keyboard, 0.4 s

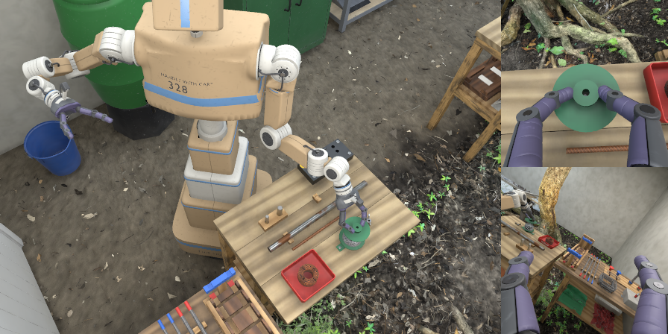R -516 1052 790, 78 7 -62, -54 -43 -72, 126, tips 0 -74 146, 0 74 147. L 357 1378 592, 37 75 -55, -83 0 -56, 28, tips 0 25 146, 0 -20 146. Base. Camera 1500, -1 85 52, 100 1 0

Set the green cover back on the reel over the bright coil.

L> d1 f9 x15
